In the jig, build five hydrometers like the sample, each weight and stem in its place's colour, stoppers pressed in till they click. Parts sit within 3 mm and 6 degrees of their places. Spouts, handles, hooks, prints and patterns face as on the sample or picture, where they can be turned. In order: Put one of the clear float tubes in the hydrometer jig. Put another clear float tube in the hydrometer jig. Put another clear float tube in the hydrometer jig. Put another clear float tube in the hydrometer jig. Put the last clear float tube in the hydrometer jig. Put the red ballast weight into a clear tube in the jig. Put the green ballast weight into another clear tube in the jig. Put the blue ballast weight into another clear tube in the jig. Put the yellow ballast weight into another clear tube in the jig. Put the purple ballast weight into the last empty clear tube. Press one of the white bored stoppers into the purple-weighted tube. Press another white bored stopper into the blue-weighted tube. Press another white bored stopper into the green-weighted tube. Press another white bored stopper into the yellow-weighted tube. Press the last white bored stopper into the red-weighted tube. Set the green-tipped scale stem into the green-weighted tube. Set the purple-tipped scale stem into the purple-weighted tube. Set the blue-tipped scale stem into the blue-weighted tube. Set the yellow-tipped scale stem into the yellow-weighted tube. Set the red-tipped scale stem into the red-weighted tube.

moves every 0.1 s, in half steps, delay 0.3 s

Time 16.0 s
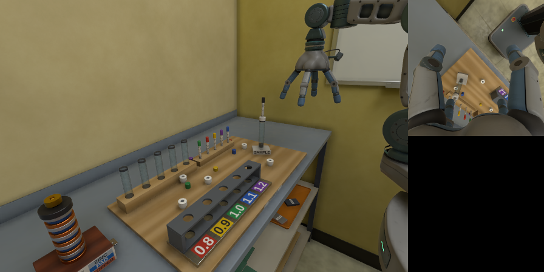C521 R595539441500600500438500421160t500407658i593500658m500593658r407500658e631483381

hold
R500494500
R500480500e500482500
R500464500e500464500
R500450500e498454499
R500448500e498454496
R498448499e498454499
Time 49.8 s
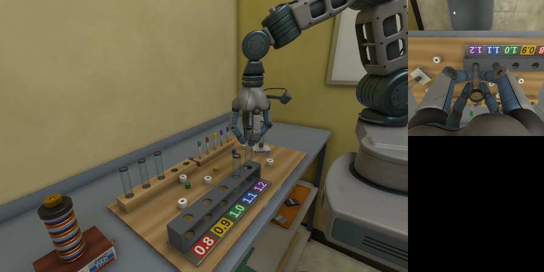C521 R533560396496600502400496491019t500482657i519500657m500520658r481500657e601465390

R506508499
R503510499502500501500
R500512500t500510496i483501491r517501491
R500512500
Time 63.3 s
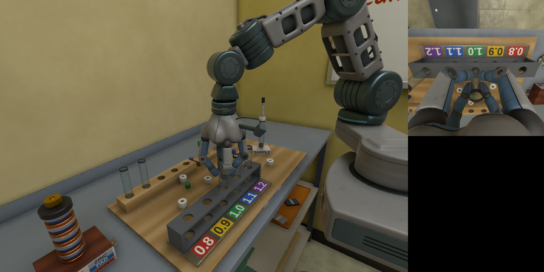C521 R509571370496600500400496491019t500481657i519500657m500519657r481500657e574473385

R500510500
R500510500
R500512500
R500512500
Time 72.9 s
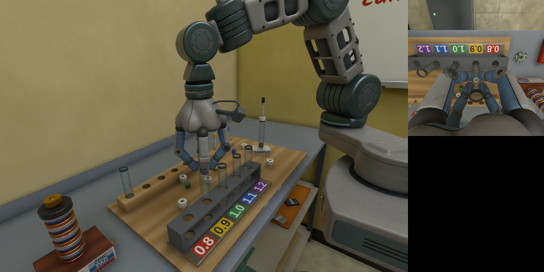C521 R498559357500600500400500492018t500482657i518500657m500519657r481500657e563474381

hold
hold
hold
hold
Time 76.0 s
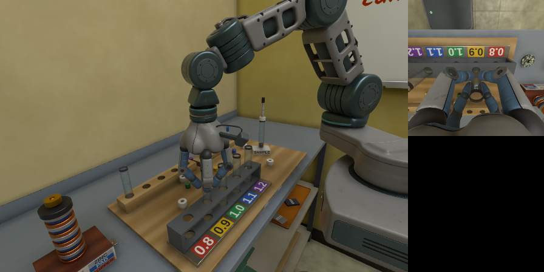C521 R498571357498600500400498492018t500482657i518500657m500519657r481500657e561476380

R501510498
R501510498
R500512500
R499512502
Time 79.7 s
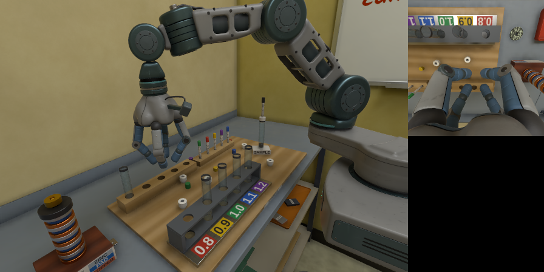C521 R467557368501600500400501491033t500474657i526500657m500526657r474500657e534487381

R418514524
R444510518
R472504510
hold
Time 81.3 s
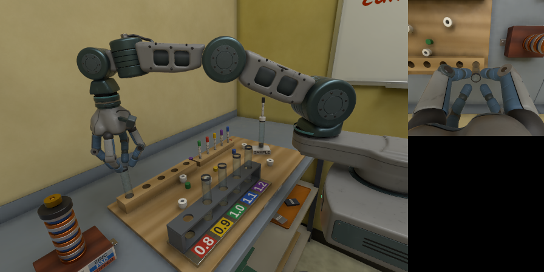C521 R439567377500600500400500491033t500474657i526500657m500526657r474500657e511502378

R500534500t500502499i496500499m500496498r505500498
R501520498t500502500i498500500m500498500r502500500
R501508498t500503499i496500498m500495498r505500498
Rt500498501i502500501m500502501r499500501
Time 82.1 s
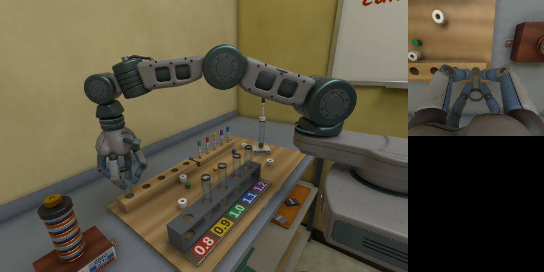C521 R439578377500600500400500492025t500477657i522500656m500522656r479500656e511505379

hold
Rt500503501i498500501m500498501r503500501
Rt500499500i501500500m500496500r498500500
Rt500499500m500498500
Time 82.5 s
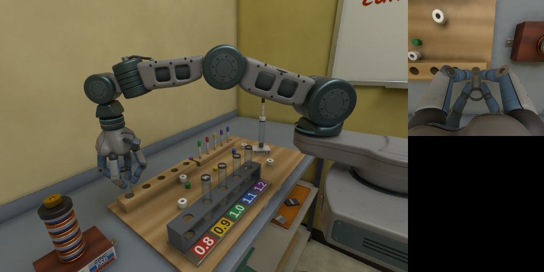C521 R439578377500600500400500491022t500480658i522500658m500521658r481500658e511505379

Rt500505498i492500497m500494497r508500496
Rt500511496i485500494m500488494r516500493
R500498500t500514494i481500491m500483491r520500491
R500484500
R500466500
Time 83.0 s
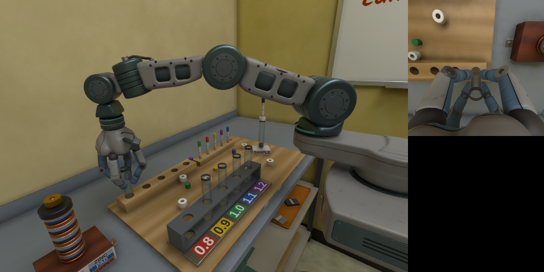C521 R439578377500600500400500491020t500480657i520500657m500519657r481500657e511505379

R501440498
R506424494
R535436477
R564460456e559450499
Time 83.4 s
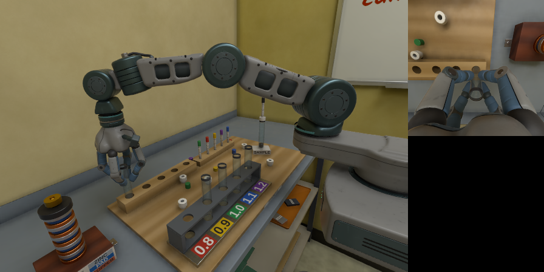C521 R439571377500600500400500491018t500481657i520500657m500518657r483500657e512503378

R583470445e572450498
R585474442
R585478442
R586480440
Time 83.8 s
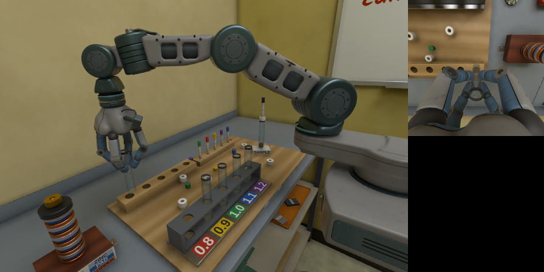C521 R451561369500600500400500491018t500481657i520500657m500518657r483500657e522492378

R586484440
R586490440
R585498442
R579504445
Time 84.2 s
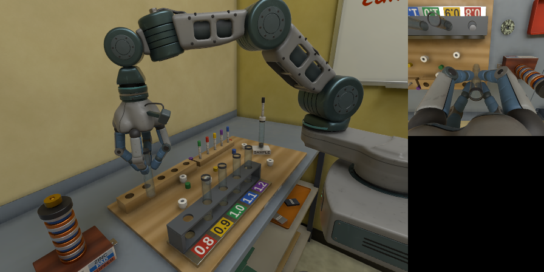C521 R467557358499600500400499491018t500481657i520500657m500518657r483500657e538482376

R557512459
R533518476e521504495
R514514490
hold
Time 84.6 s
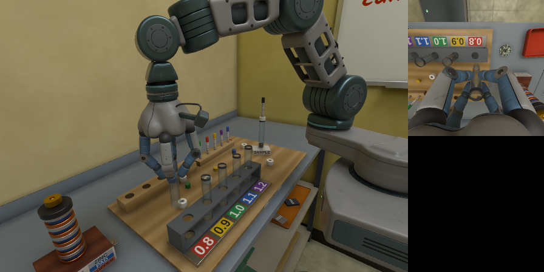C521 R484557346499600500400499491018t500481657i520500657m500518657r483500657e549477373

hold
R500500500
Ri483499491r518499490
hold
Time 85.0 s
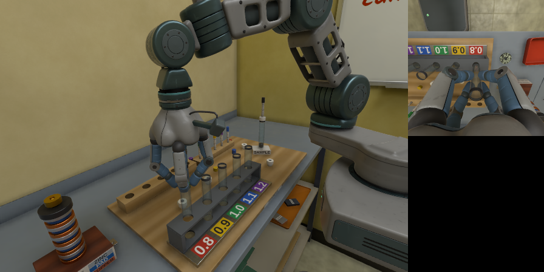C521 R486559344500600500400500492018t500481657i520500657m500518657r483500657e550478373

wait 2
Ri483499491r518499490
Ri483499491r518499490
Ri483499491r518499490
Ri483499491r518499490
Ri483499491r518499490
R504502498505500503500i483498491r518499490
R508506496507500507500i483498491r518498490
R510506492509500511500i483498491r518498490
R509506494510500510500i483498491r518498490
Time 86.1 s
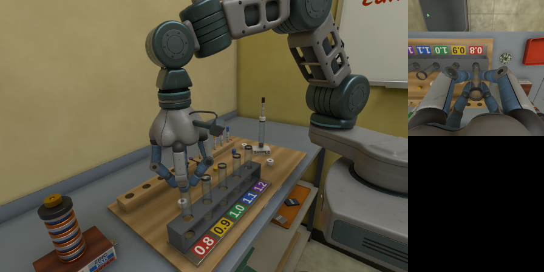C521 R487560344499600502400499491018t500481657i520500657m500518657r483500657e551477373

R506508494509500508500i483498491r518498490
R502510497i483498491r518498490
R502510501i483498491r518498490
R499510502i483498491r518498490
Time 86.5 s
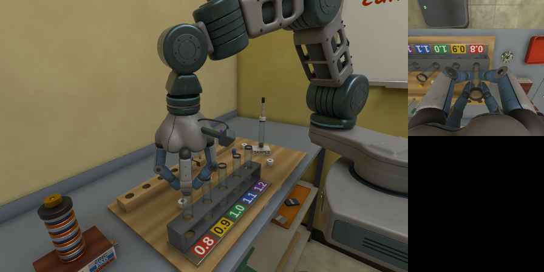C521 R488561342492599507401493491018t500481657i520500657m500518657r483500657e554476370

R500512500i483498491r518498490
R500512500i483498491r518498490
R499510502498500496500i483498491m501485492r518498490
R496510502496500495500i483498491r518498490
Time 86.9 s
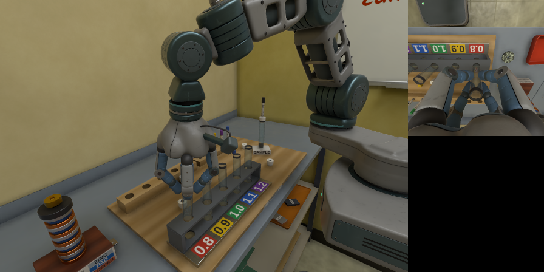C521 R488564343492599508401493491018t500481657i520500657m500518657r483500657e554477369

R495512504496500495500i483498491r518498490
R497510505496500495500i483498491m501485492r518498490
R497510505494500494500i483498491m501485492r518498490
R495510504494500494500i483498491m501485492r518498490
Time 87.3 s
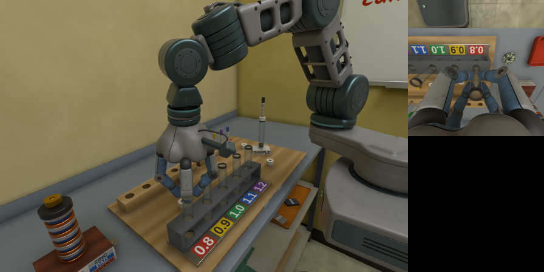C521 R488566343495600506400495491018t500481657i520500657m500518657r483500657e552478370

R495510504495500497500i483498491m501485492r518498490
R495510504495500497500i483498491m501485492r518498490
R497510505496500495500i483498491m501485492r518498490
R498510503496500495500i483498491m501485492r518498490
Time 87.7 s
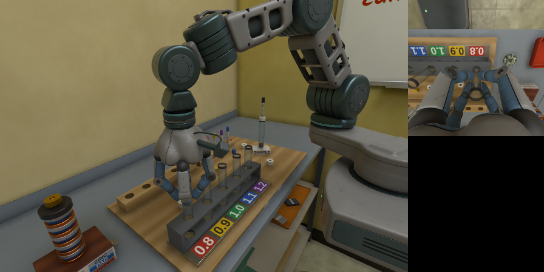C521 R487568344499600503400499491018t500481657i520500657m500518657r483500657e550479371

R500512500i483497491m501485492r518498490
R500512500i483497491m501485492r518497490
R500512500i483497491m501485492r518497490
R500510500i483497491m501485492r518497490
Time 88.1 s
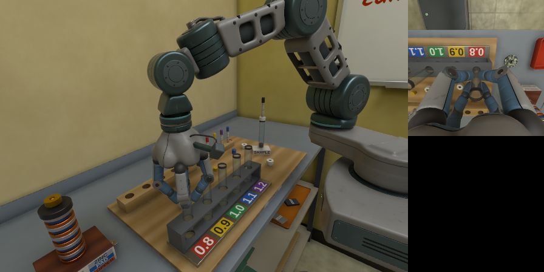C521 R487570344501600500400501492018t500481657i520500657m500518657r483500657e547481372

R502510501i483497491m501485492r518497490
R502512501i483497491m501485492r518497490
R500512500i483497491m501485492r518497490
R500512500i483497491m501485492r518497490
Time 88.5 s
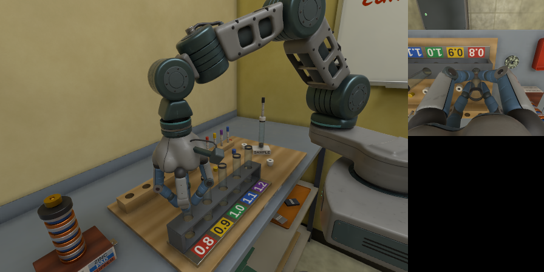C521 R487573344501600500400501492018t500481657i520500657m500518657r483500657e547482372

R500510500i483497491m501485492r518497490
R500508500i483497491m501485492r518497490
R500504500i483497491m501485492r518497490
R500502500i482497491m501485492r518497490
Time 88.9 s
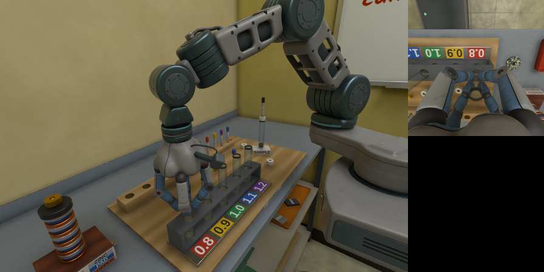C521 R487575344501600500400501492018t500481657i520500657m500518657r483500657e546482372

Ri482497491m501485493r518497490
Ri482497491m501485493r518497490
Rt500507497i489498495m501491496r511498495
Rt500501499i498500499m500498499r502500499
Rt500498500i502500500m500502500r498500500
Rt500496500i504500500m500504500r496500500
Rt500496500i505500500m500505500r496500500
hold
Rt500498500i501500500r496500500
Rm500502500
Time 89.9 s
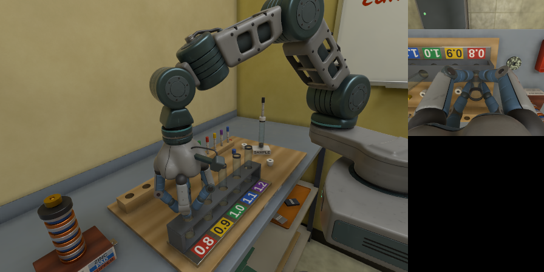C521 R487576344501600500400501492026t500477657i523500657m500522657r479500657e546483372

Rt500499500i500500501
Ri501500500
Rr499500500
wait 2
R500492500501500503500
R500480500
R502466501
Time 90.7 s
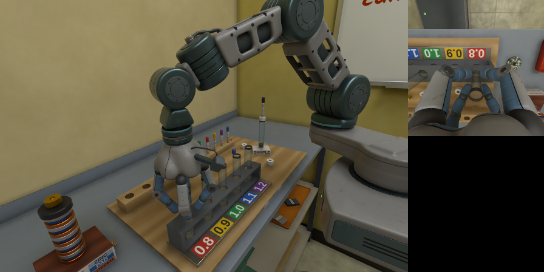C521 R487576344501600500400501492031t500475657i526500657m500525657r475500657e546483372

R500456500
R500446500
R501436506
R509434530500498500500
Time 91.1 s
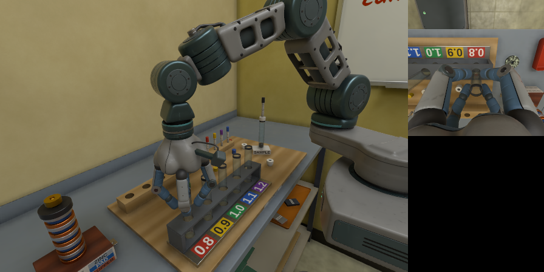C521 R487571344500600500400500491031t500475657i526500657m500525657r475500657e548480372

R516440559500496500500t500503500i496500500m500497500r503500500
R524462586500494500500t500503499i495500498m500495498r505500498e546486543
R528486601500492500500t500503500i497500500m500497500r503500500
R531500608499492497500t500503499i495500498m500495498r506500498
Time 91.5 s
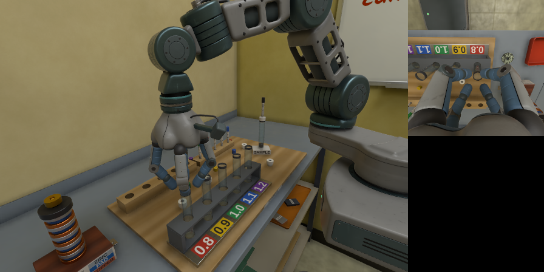C521 R488558348500600500400500491031t500475657i526500657m500525657r475500657e554475377

R529504607501494498500t500500501i500500501m500500501r500500501
R529508607500494500500t500503498i496500498m500495498r505500498
R529506607500494500500t500499500i502500501m500502501r498500501
R530506609501494498500m500502501
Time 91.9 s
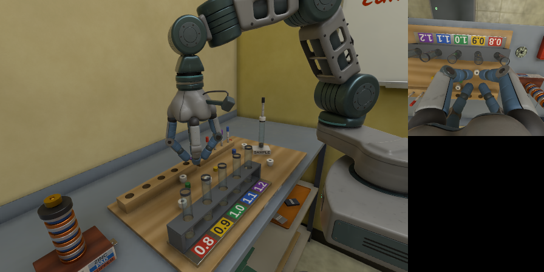C521 R494555370500600500401500485023t500479657i521500656m500520656r480500656e563473386

R529506607501494498500
R529506607500494500500t500499501i501500501
R529506607500494500500
R529508607502494501500
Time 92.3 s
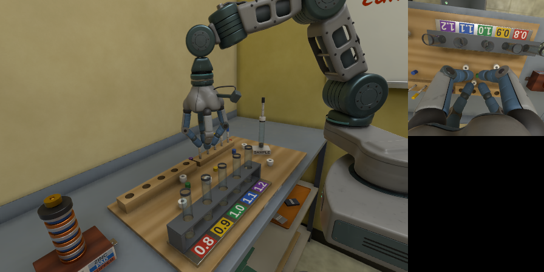C521 R500556393500600500402500480024t500478657i521500657m500521657r479500657e570471394

R528508606503494499500e516514533
R529506607501494498500e513514535
R532506606500494500500e510512538
R528506606502494501500
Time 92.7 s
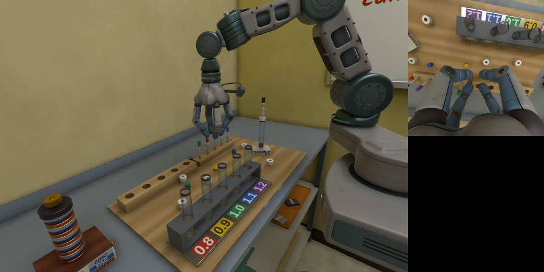C521 R507558416500600500403500476025t500478657i522500657m500522657r478500657e575472402

R529506607502494501500
R529506607500494500500
R529508607500494500500
R529506607502494501500
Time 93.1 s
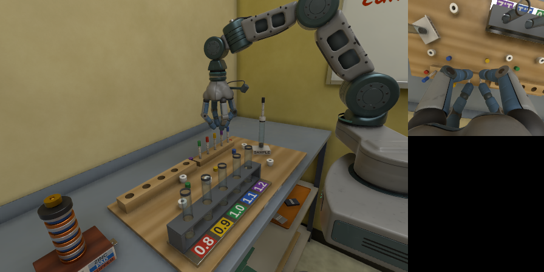C521 R513559438500600500404500471025t500478657i522500657m500522657r478500657e576475411

R529506607503494499500
R528508606503494499500
R526514604502494501500
R528530598502494501500e494546556
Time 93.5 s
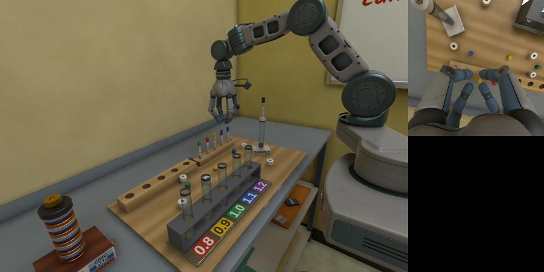C521 R520560462500600499406499467025t500478657i522500657m500522657r478500657e576480421

R524552586500494500500
R516578562501494498500
R507590536503494499500
R503576514502494501500
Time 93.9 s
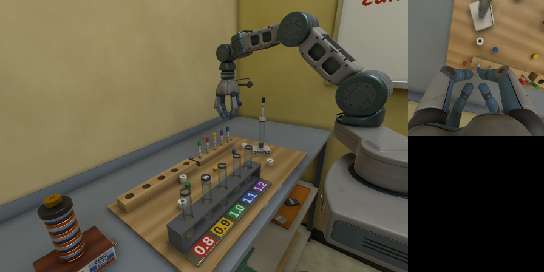C521 R526565483500600499407500462025t500478657i522500657m500522657r478500657e574489433

R501552503502496501500
R498528499
hold
hold
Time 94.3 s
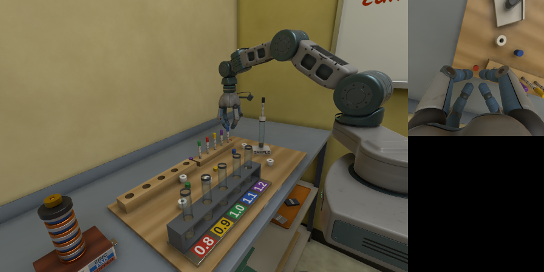C521 R528581490500600499409500458025t500478657i522500657m500522657r478500657e572496438

hold
hold
hold
hold
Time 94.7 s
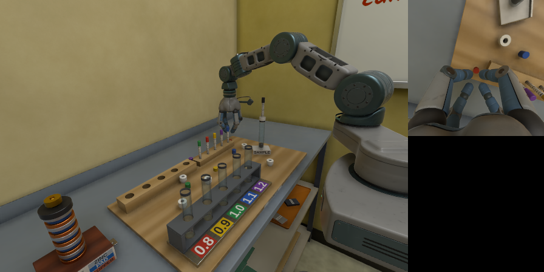C521 R528584490500600500409500458025t500478657i522500657m500522657r478500657e572496438

R501512498
R501526498
R500538500
R499542502
R500538500
